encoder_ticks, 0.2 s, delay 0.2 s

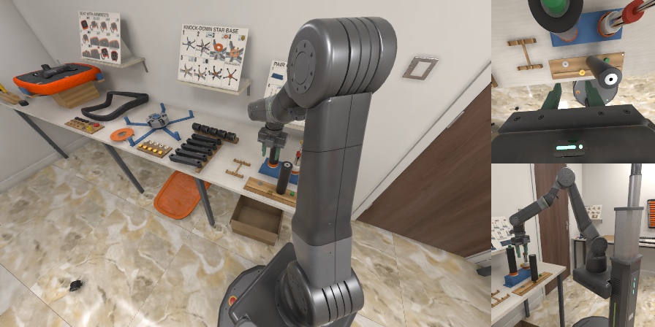R joints -62 33 86 0 61 40, 343 397 227, 0 0 -100, 38 -93 0, 46. Torso joints 451. Base. Camera -115 61 744, 47 51 -72, 73 -68 0
1340,2421,3030,2046,2741,2505,46,451,0,0,2048

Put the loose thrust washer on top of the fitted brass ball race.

1310,2527,3041,2048,2622,2533,46,451,0,0,2048
